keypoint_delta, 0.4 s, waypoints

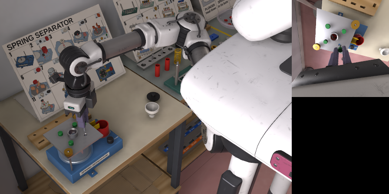R -184 812 798, -1 100 0, 28 0 96, 14. Base. Camera 989, 0 67 75, 100 0 0

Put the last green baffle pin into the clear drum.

R501505496502500503498501495 B500500500
